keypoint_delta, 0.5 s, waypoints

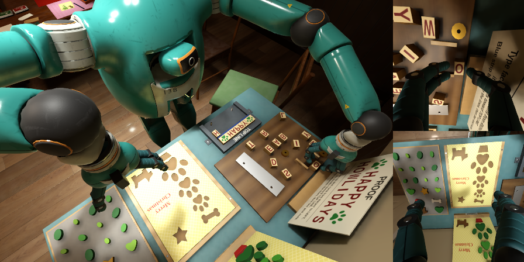R -149 399 118, 0 100 0, 78 0 63, 126, tips 0 -75 146, 12 74 147, -12 74 147. L 403 615 247, 0 100 0, 66 0 -75, 30, tips 0 24 145, 12 -24 146, -12 -23 146. Base. Camera 664, -2 85 53, 100 3 0

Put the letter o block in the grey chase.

R500500500 L500512500492500509508500491t500494500i500506500m500505500 B500500500
